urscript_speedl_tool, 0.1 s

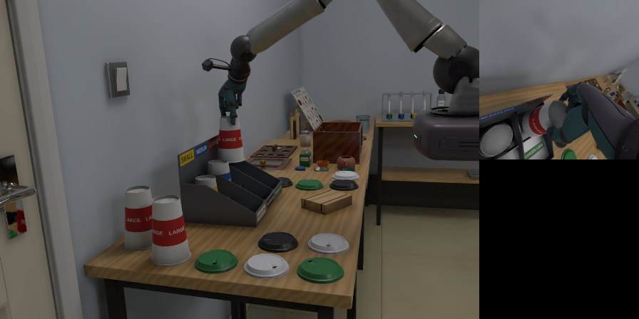R -43 180 1345, 0 100 0, -38 0 93, 38, tips 15 9 124, 15 82 125, 6 43 73, -10 41 65, -21 39 59. Base. Camera 427, -1 22 97, 100 5 0

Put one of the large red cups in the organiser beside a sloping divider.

speedl(in_tool([0.005, 0.005, 0.151, 0.00, 0.00, 0.00]), a=5)
rq_move(159)
set_thumb([0.000, 0.000, 0.000])
set_index([0.000, 0.000, 0.000])
set_middle([0.000, 0.000, 0.000])
set_ring([0.000, 0.000, 0.000])
set_little([0.000, 0.000, 0.000])
set_base([0.000, 0.000, 0.00])
